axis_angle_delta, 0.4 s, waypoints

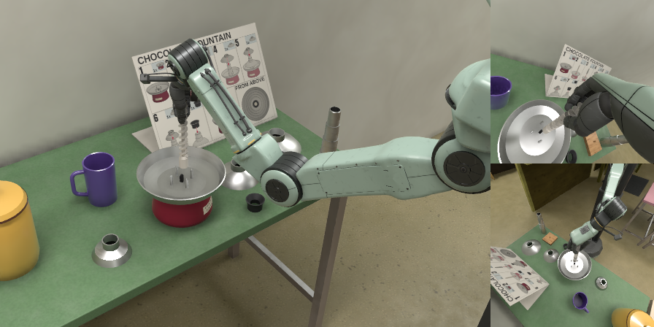R 787 117 326, 3 -3 -100, 80 -60 4, 12, tips 20 40 148, 31 70 149, 7 73 150, -14 52 67. Camera -256 853 1128, 59 -54 -60, -65 -76 5

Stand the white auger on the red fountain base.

position: 0.2 0.5 -1.9; rotation: 0.55 -0.83 -0.10 0.4; gripper: 0.0; thumb: 0.1 2.1 -0.7; index: -0.3 -1.0 -0.4; middle: 0.0 -1.5 -0.7; ring: 0.0 0.0 0.0
